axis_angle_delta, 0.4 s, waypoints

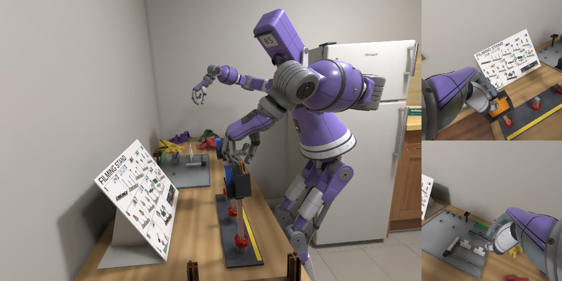R 528 -292 1161, 0 25 -97, 100 0 -1, 12, tips 15 34 124, 23 61 126, 6 60 125, -10 41 66. L 433 582 1087, 1 -23 -97, -100 8 -2, 12, tips 15 -33 124, 23 -60 125, 7 -61 125, -10 -41 66. Base. Camera 527 1127 1283, -3 -97 -25, -100 5 -6

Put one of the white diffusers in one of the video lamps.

right position: 0.0 0.1 0.0; gripper: 1.2; thumb: 0.0 0.0 0.0; index: 0.0 0.0 0.0; middle: 0.1 0.0 0.0; ring: 0.0 0.0 -0.2
left position: 0.0 0.0 1.4; rotation: -0.97 -0.06 -0.23 0.7; gripper: 1.3; thumb: 0.0 0.1 0.0; index: 0.0 0.0 0.0; ring: 0.0 0.0 0.0
base: 0.0 0.0 0.0
